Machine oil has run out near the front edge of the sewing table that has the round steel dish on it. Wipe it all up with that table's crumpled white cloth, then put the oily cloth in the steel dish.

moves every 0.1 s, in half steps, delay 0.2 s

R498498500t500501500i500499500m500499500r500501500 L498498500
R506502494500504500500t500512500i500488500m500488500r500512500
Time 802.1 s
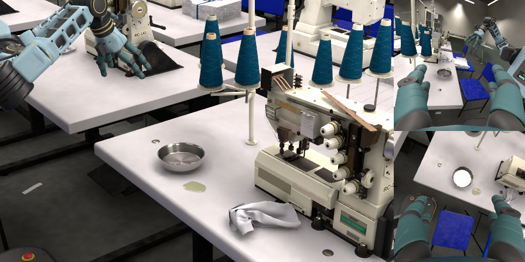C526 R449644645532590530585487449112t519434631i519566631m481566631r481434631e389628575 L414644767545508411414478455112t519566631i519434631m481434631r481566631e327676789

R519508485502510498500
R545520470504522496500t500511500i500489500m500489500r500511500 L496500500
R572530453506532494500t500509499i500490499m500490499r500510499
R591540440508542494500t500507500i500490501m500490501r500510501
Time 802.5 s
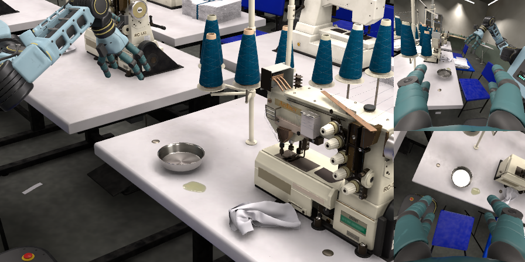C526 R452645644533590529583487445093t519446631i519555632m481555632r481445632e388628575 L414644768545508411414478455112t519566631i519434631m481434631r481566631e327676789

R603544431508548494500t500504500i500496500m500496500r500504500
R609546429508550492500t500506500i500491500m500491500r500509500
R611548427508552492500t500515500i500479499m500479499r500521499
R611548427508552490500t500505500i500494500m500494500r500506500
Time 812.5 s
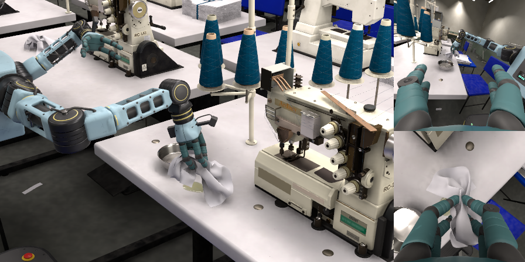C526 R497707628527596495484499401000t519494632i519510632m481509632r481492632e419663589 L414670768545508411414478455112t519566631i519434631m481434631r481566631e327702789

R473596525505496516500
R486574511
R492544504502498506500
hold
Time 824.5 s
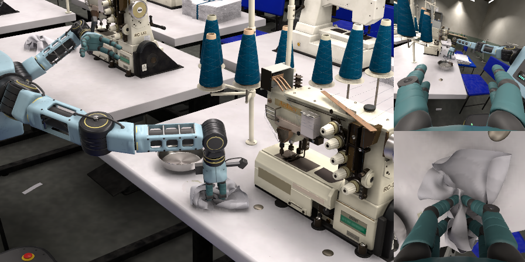C526 R511730620503597522510522403000t519494632i519509632m481507630r481490632e434675607 L413670768545507411414478455112t519566631i519434631m481434631r481566631e327702789

R493520528508502502500
R487518563518502503500
R483516599526500505500
R482512619528500505500
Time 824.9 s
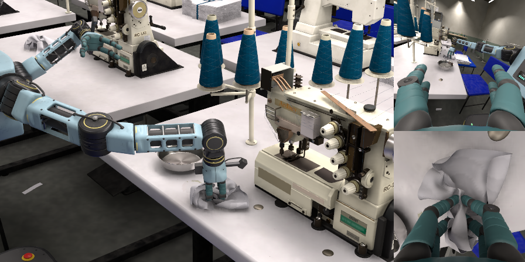C526 R511730622503597525509525403000t519494632i519510632m481507630r481490632e433675605 L413670767545507411414478455112t519566631i519434631m481434631r481566631e328702789

R484506619
R483504607
R478502587
R469502564504500502500 L500498496
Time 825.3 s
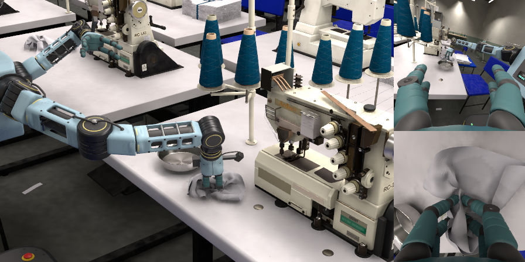C526 R509730639502594535509535407000t519494632i519510632m481507630r481490632e432677605 L413670768545508411414478454112t519566631i519434631m481434631r481566631e327702789

R460502536
R451504512 L498500498
R442508495
R437510487
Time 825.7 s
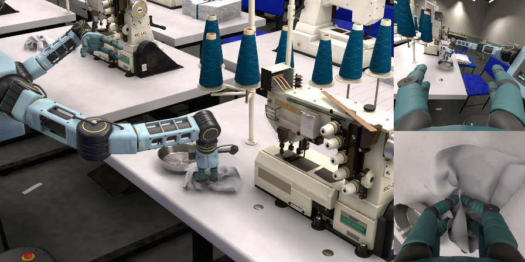C526 R504730647502593536509536407000t519494632i519510632m481507630r481490632e430676602 L414670768545508411414478455112t519566631i519434631m481434631r481566631e327702789

R441512489
R454514492
R484514499
R512516505
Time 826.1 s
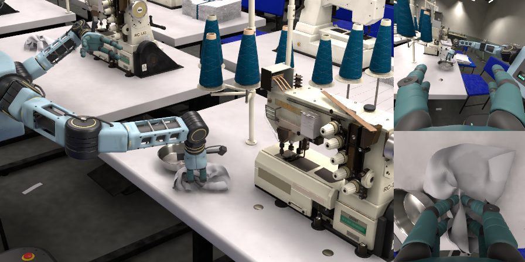C526 R496730645503593537509536407000t519494632i519510632m481507630r481490632e425670594 L413670768545507411414478455112t519566631i519434631m481434631r481566631e327702789

R537516510
R553516516
R557516515
R555516509
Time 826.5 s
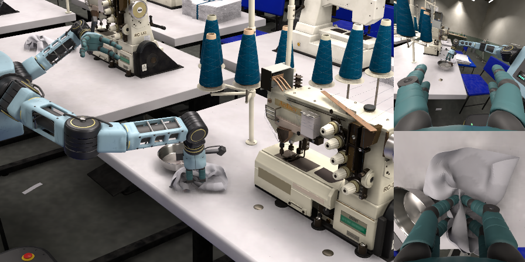C526 R499730646502593537509537407000t519494632i519510632m481507630r481490632e427674598 L413670768545507411414478455112t519566631i519434631m481434631r481566631e327702789

R548518490
R535518476i500463474
R513520483
R490520496
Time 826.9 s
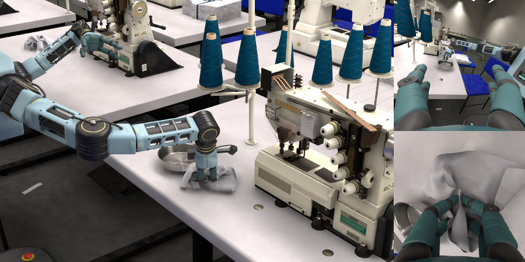C526 R506730646502593537509537408000t519494632i519509632m481507630r481490632e432677605 L413670768545507411414478454112t519566631i519434631m481434631r481566631e327702789

R468518505
R450518506
R438516503
R436516493
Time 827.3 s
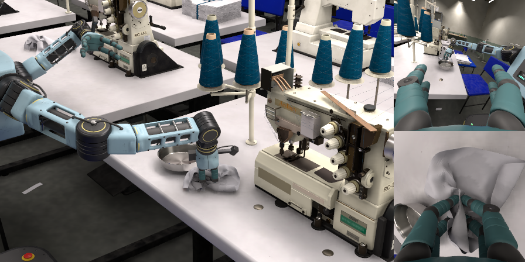C526 R505730646503593537509537407000t519494632i519509632m481507630r481489632e430676602 L413670768545507411414478455112t519566631i519434631m481434631r481566631e327702789

R449516482 L500498500
R471516469
R502518448
R529522425
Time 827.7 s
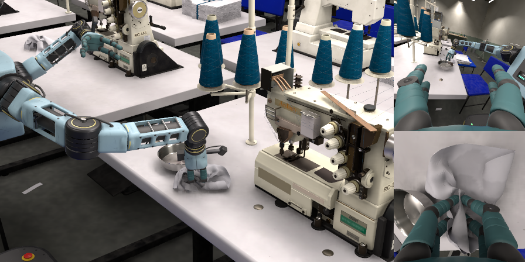C526 R497730645503593537509537407000t519494632i519509632m481507630r481489632e426672596 L413670768545507411414478455112t519566631i519434631m481434631r481566631e327702789

R552524403 L502500496
R561528397
R560530405
R548532422
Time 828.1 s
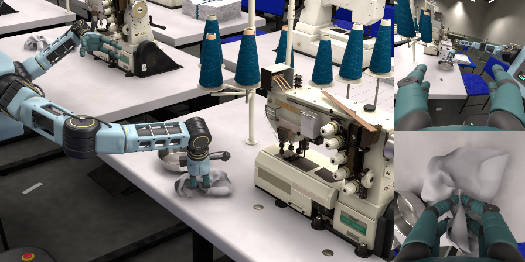C526 R502730633502593538509538408000t519494632i519509632m481507630r481489632e427673597 L413670768545507411414478455112t519566631i519434631m481434631r481566631e327702789

R532532448
R519532469
hold
hold
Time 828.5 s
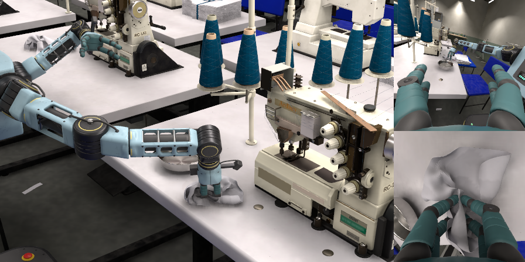C526 R507730625502592538509538408000t519493633i519509632m481506630r481489632e431676603 L412670768545507411414478455112t519566631i519434631m481434631r481566631e327702789

hold
hold
hold
hold
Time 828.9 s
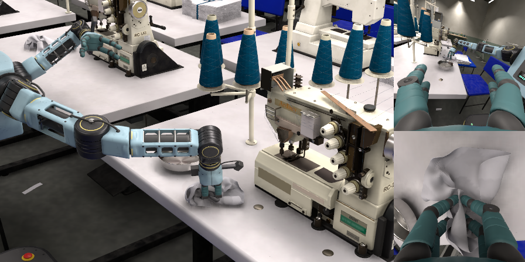C526 R508730624502592538509538408000t519493633i519509632m481506630r481489632e432676604 L412670768545507411414478455112t519566631i519434631m481434631r481566631e328702789

R502514496496502500500
R502492502496502498500
R499454514492502494500
R495414530492504490500
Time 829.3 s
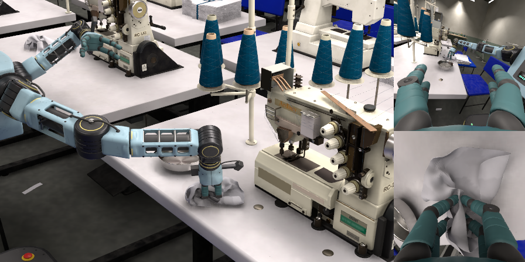C526 R508730624502593537509537407000t519494632i519509632m481506630r481489632e432676604 L413670768545507411414478455112t519566631i519434631m481434631r481566631e328702789

R486380551487504487500
R479370567485506483500m500466476
R476382587483508481500 L494500502
R477402603481508477500
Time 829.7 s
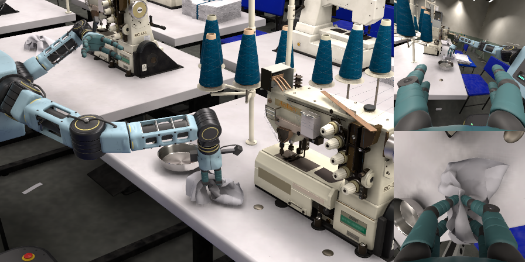C526 R508716629509595531509530405000t519494632i519509632m481507631r481490632e428671598 L414670767545508411414478455112t519566631i519434631m481434631r481566631e327702789

R474424619479508475500 L500500498
R470442632477508473500
R468460640477510471500
R467476642477510471500
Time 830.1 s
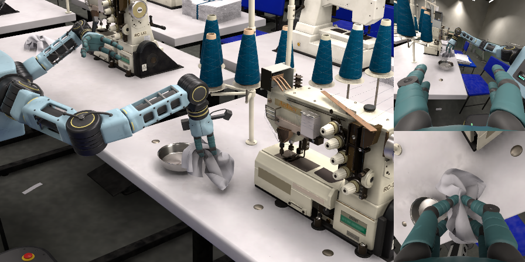C526 R505702646521596519507517402000t519494632i519509632m481507631r481490632e429669599 L414670767545508411414478455112t519566631i519434631m481434631r481566631e327702789

R468484636479510473500
R472488621481508475500
R478492595485506481500
R483494567489504486500 L496500500
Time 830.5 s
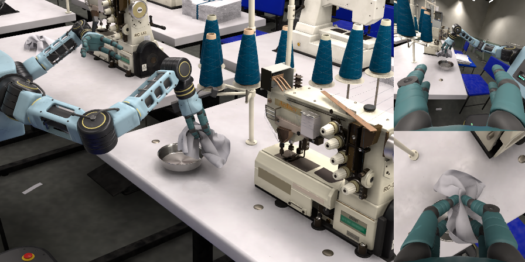C526 R501699667536593505504504400000t519494632i519509632m481507631r481490632e435673608 L414670767545508411414478455112t519566631i519434631m481434631r481566631e327702789

R490496539
hold
R496498506500500498500
hold
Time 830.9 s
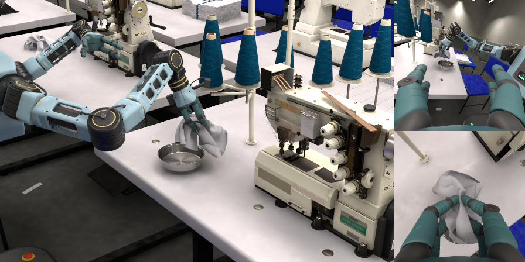C526 R500699675541591500502499400000t519494632i519509632m481507631r481490632e438675615 L414670768545508411414478455112t519566631i519434631m481434631r481566631e327702789

hold
hold
hold
hold
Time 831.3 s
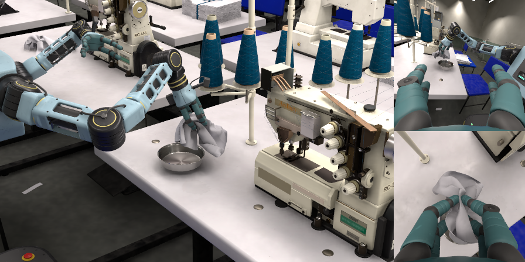C526 R500699675541591500502499400000t519494632i519509632m481507631r481490632e438675615 L414670768545508411414478455112t519566631i519434631m481434631r481566631e327702789

R498502498
hold
hold
hold
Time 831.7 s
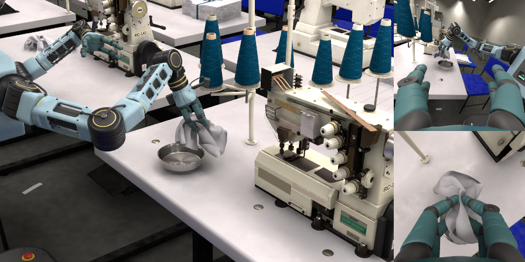C526 R500699675541591500502499400000t519494632i519509632m481507631r481490632e438675614 L414670768545508411414478455112t519566631i519434631m481434631r481566631e327702789

hold
hold
R496518500
R496538500
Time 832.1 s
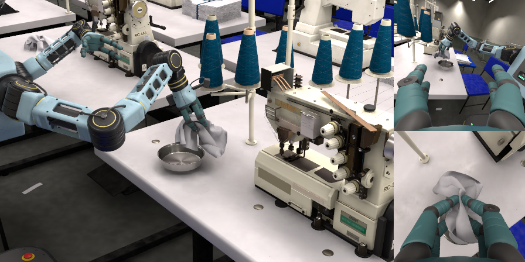C526 R500699675541591500502499400000t519494632i519509632m481507631r481490632e438675614 L414670768545508411414478455112t519566631i519434631m481434631r481566631e327702789

R494564498
R492582498
R484592497
R472590495502500498500
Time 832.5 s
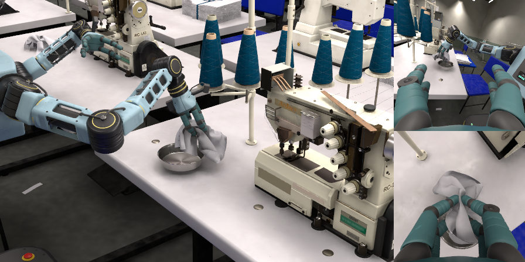C526 R499707675541591500502499400000t519494632i519509632m481507631r481490632e437677613 L414670768545508411414478455112t519566631i519434631m481434631r481566631e327702789

R448570492
R425548489
R409530488
R409522488
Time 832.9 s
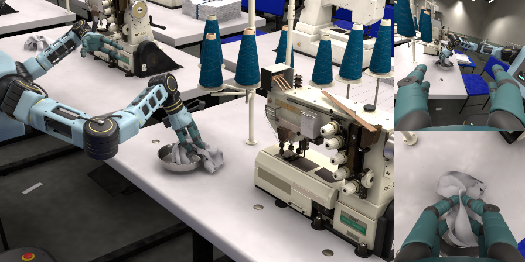C526 R495718675542591501502500400000t519494632i519509632m481507631r481490632e434678609 L414670768545508411414478455112t519566631i519434631m481434631r481566631e327702789

R432522491500500504500
R458524494
R480518497
R492512498498500504500
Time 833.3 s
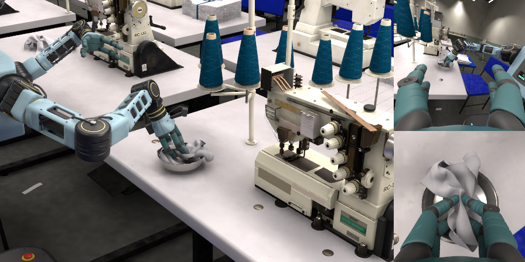C526 R482723673542591501502500400000t519494632i519509632m481507631r481490632e430676602 L413670768545508411414478455112t519566631i519434631m481434631r481566631e327702789

hold
hold
hold
hold
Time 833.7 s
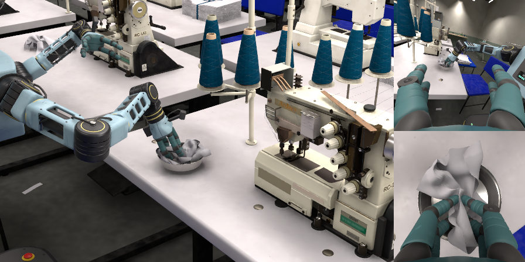C526 R481724673541591500502500400000t519494632i519509632m481507631r481490632e430676602 L413670768545508411414478455112t519566631i519434631m481434631r481566631e327702789

R498498498t500522487i500469480m500471481r500532480
Rt500501496i500492494m500494495r500509494
R498496498t500478499i500518499m500520500r500482499
R498496500t500472499i500527500m500528500r500474499
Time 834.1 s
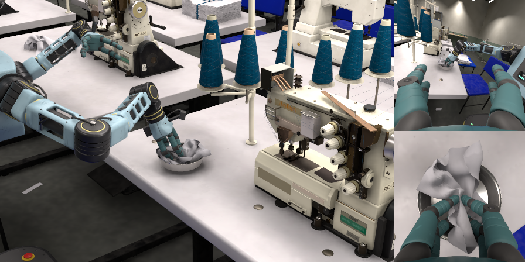C526 R481724673540592500502500400000t519493632i519509631m481508631r481490632e430676602 L413670768545508411414478455112t519566631i519434631m481434631r481566631e327702789

R498492500t499470500i500531501m500532500r500469500
R498492500t500484499i500519500m500520500r500482500
R498490500t500495500i500508500m500512499r500493500
R498486500i500501500m500507499
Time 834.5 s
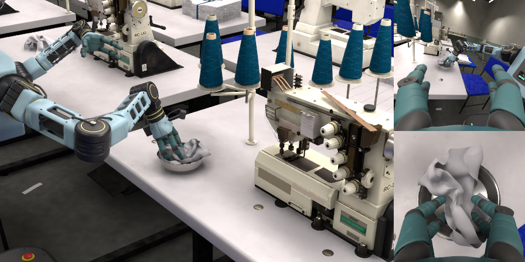C526 R481724673540592500502499400055t519464631i519535631m481535631r481464631e430676602 L414670768545508411414478455112t519566631i519434631m481434631r481566631e327702789

R496472498t500501500
R494454498m500502500
R488428499m500499500
R480406499m500496501
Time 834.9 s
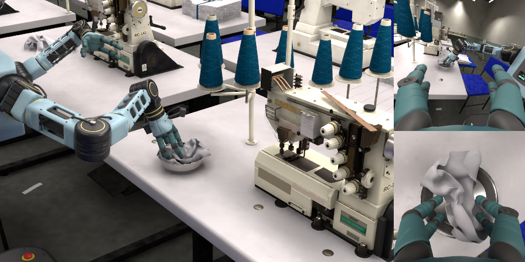C526 R481720673540592500502500400056t519464631i519536631m481541630r481463631e430676602 L414670768545508411414478455112t519566631i519434631m481434631r481566631e327702789

R470392499m500496501
R462388498m500496501
R456392498m500498500e508476506
R452404498500500500500e508480510
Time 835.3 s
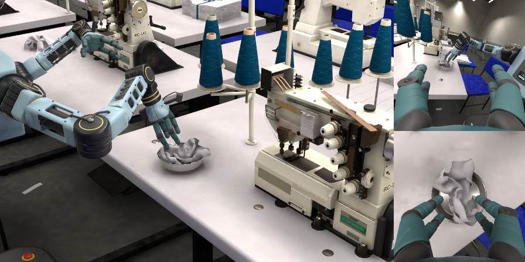C526 R477705673540591501502500400056t519464631i519536631m481537631r481464631e431673602 L414670768545508411414478455112t519566631i519434631m481434631r481566631e327702789

R458424498
R468446499
R480470499
hold
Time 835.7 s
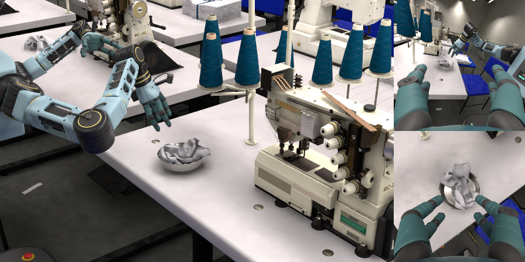C526 R471692673541591501502500400056t519464631i519536631m481536631r481464631e432670603 L413670768545508411414478455112t519566631i519434631m481434631r481566631e327702789

R494494500
hold
hold
hold
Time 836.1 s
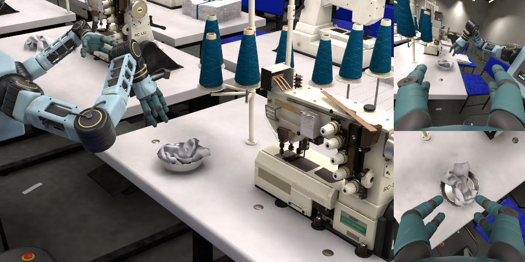C526 R470691673540591501502500400056t519464631i519536631m481536631r481464631e432670603 L414670768545508411414478455112t519566631i519434631m481434631r481566631e327702789

hold
hold
hold
hold
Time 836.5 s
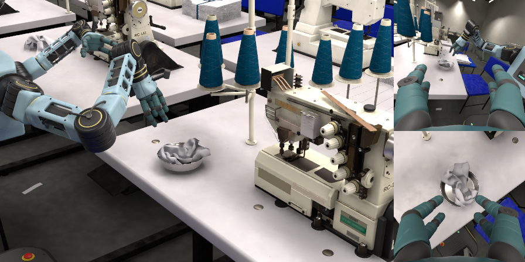C526 R470691673540591501502500400056t519464631i519536631m481536631r481464631e432670603 L414670768545508411414478455112t519566631i519434631m481434631r481566631e327702789

hold
hold
hold
hold
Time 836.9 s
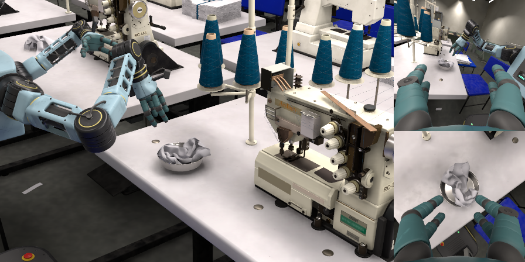C526 R470691673540591501502500400056t519464631i519536631m481536631r481464631e432670603 L414670768545508411414478455112t519566631i519434631m481434631r481566631e327702789

hold
hold
hold
hold
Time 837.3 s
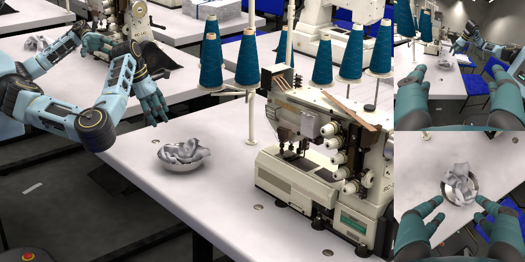C526 R470691673540591501502500400056t519464631i519536631m481536631r481464631e432670603 L414670768545508411414478455112t519566631i519434631m481434631r481566631e327702789

hold
hold
hold
hold
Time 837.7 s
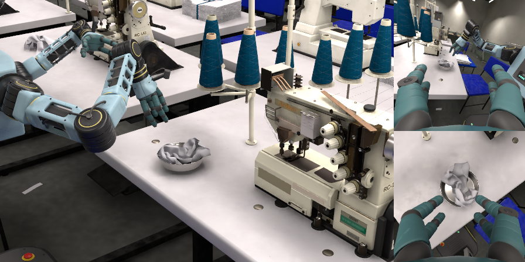C526 R470691673540591501502500400056t519464631i519536631m481536631r481464631e432670603 L414670768545508411414478455112t519566631i519434631m481434631r481566631e327702789

done
